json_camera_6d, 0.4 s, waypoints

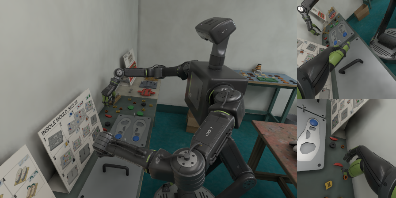R -265 35 1275, -4 90 44, -61 33 -72, 26, tips 15 26 125, 24 67 126, 6 67 125, -10 40 66, -22 39 60. L -135 283 816, -5 90 44, -12 43 -89, 0, tips 65 -95 79, 23 -80 105, 4 -84 111, -13 -78 106, -31 -68 91. Base. Camera 699, 5 -90 -44
{"right": {"position": [-0.265, 0.035, 1.275], "rotation": [0.792, 0.297, -0.533, -0.609, 0.329, -0.722], "gripper": 0.026, "thumb": [0.015, 0.026, 0.125], "index": [0.024, 0.067, 0.126], "middle": [0.006, 0.067, 0.125], "ring": [-0.010, 0.040, 0.066], "little": [-0.022, 0.039, 0.060]}, "left": {"position": [-0.135, 0.283, 0.816], "rotation": [0.991, 0.103, -0.087, -0.124, 0.432, -0.893], "gripper": 0.000, "thumb": [0.065, -0.095, 0.079], "index": [0.023, -0.080, 0.105], "middle": [0.004, -0.084, 0.111], "ring": [-0.013, -0.078, 0.106], "little": [-0.031, -0.068, 0.091]}, "base": [0.000, 0.000, 0.000]}

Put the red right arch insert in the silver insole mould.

{"right": {"position": [-0.282, 0.094, 1.289], "rotation": [0.928, 0.203, -0.312, -0.369, 0.402, -0.838], "gripper": 0.026, "thumb": [0.015, 0.027, 0.124], "index": [0.024, 0.067, 0.125], "middle": [0.006, 0.067, 0.125], "ring": [-0.010, 0.040, 0.066], "little": [-0.021, 0.039, 0.059]}, "left": {"position": [-0.135, 0.283, 0.815], "rotation": [0.991, 0.104, -0.087, -0.123, 0.433, -0.893], "gripper": 0.000, "thumb": [0.065, -0.096, 0.079], "index": [0.023, -0.080, 0.105], "middle": [0.004, -0.085, 0.111], "ring": [-0.013, -0.078, 0.106], "little": [-0.032, -0.069, 0.091]}, "base": [0.000, 0.000, 0.000]}
